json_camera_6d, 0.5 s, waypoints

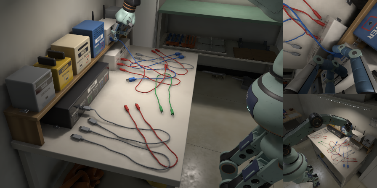R -111 -268 1190, -35 74 57, -90 -43 1, 24, tips 0 29 102, 15 6 147, -12 8 143. Base. Camera 565, 4 -84 -54
{"arm": {"position": [-0.111, -0.268, 1.190], "rotation": [-0.251, 0.515, -0.820, -0.902, -0.431, 0.005], "gripper": 0.024, "thumb": [0.000, 0.029, 0.102], "index": [0.015, 0.006, 0.147], "middle": [-0.012, 0.008, 0.143]}, "base": [0.000, 0.000, 0.000]}

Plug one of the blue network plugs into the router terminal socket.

{"arm": {"position": [-0.113, -0.269, 1.190], "rotation": [-0.248, 0.516, -0.820, -0.901, -0.433, 0.001], "gripper": 0.035, "thumb": [0.000, 0.029, 0.102], "index": [0.021, 0.011, 0.147], "middle": [-0.020, 0.011, 0.147]}, "base": [0.000, 0.000, 0.000]}
